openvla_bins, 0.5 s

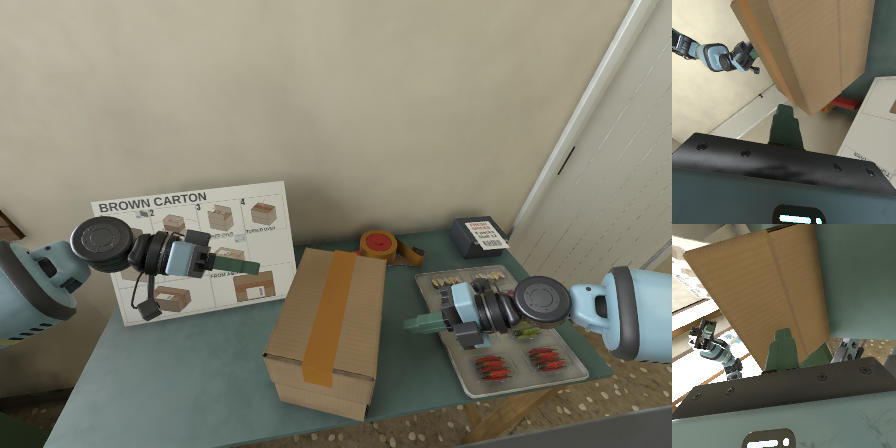R 140 190 514, -84 33 43, 50 78 38, 0. L -147 77 484, 91 22 36, -38 7 92, 0. Base. Head -9 40. Camera 621, 0 -76 -65

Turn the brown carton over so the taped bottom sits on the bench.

106 131 135 128 128 128 0 136 167 159 128 125 126 1 128 128 128 128 128
